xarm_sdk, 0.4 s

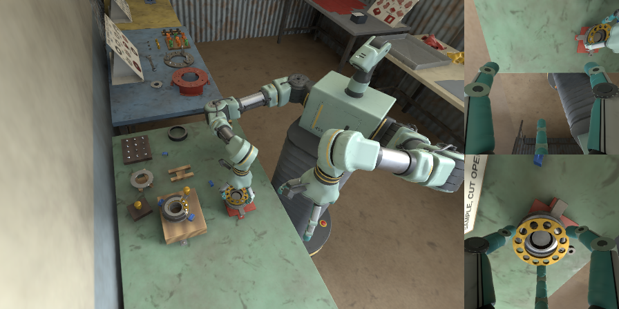R 499 -146 78, 0 0 -100, -86 50 0, 88, tips 0 -54 147, 45 25 147, -44 25 147. L 542 108 332, 0 0 -100, 0 -100 0, 142, tips 0 82 147, 71 -41 147, -71 -41 147. Base. Camera 961 142 928, -53 -38 -75, -65 76 7
right.set_servo_cartesian([498.6, -145.5, 77.8, 179.9, 0.0, -120.2])
right.set_gripper_position(527)
right.move_thumb(0.0, -54.0, 146.8)
right.move_index(44.6, 25.3, 146.8)
right.move_middle(-44.4, 25.0, 146.7)
left.set_servo_cartesian([542.4, 108.4, 331.7, -180.0, 0.1, 0.1])
left.set_gripper_position(850)
left.move_thumb(0.0, 82.0, 146.6)
left.move_index(71.1, -41.0, 146.5)
left.move_middle(-71.1, -41.1, 146.5)
base.move(0.0, 0.0, 0.0)

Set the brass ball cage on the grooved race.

right.set_servo_cartesian([498.3, -145.7, 70.5, 180.0, 0.1, -119.9])
right.set_gripper_position(440)
right.move_thumb(0.0, -46.5, 146.5)
right.move_index(33.9, 20.0, 145.9)
right.move_middle(-33.6, 18.9, 145.8)
base.move(0.1, -0.1, 0.0)
